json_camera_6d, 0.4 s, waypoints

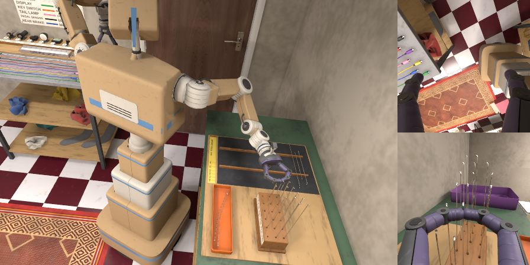R 313 189 1028, 21 68 -70, -97 10 -20, 0, tips 0 -7 130, 0 5 130. L -535 -495 1627, -9 73 68, 88 37 -29, 126, tips 0 75 146, 0 -74 147. Base. Camera 1030, 9 -73 -68
{"right": {"position": [0.313, 0.189, 1.028], "rotation": [0.061, -0.726, -0.685, -0.975, 0.104, -0.197], "gripper": 0.000, "thumb": [0.000, -0.007, 0.130], "index": [0.000, 0.005, 0.130]}, "left": {"position": [-0.535, -0.495, 1.627], "rotation": [0.463, -0.570, 0.679, 0.882, 0.374, -0.288], "gripper": 0.126, "thumb": [0.000, 0.075, 0.146], "index": [0.000, -0.074, 0.147]}, "base": [0.000, 0.000, 0.000]}

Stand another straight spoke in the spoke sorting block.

{"right": {"position": [0.313, 0.189, 1.028], "rotation": [0.061, -0.726, -0.685, -0.975, 0.104, -0.197], "gripper": 0.009, "thumb": [0.000, -0.012, 0.130], "index": [0.000, 0.013, 0.130]}, "left": {"position": [-0.535, -0.495, 1.627], "rotation": [0.463, -0.570, 0.679, 0.882, 0.375, -0.287], "gripper": 0.126, "thumb": [0.000, 0.075, 0.146], "index": [0.000, -0.074, 0.147]}, "base": [0.000, 0.000, 0.000]}
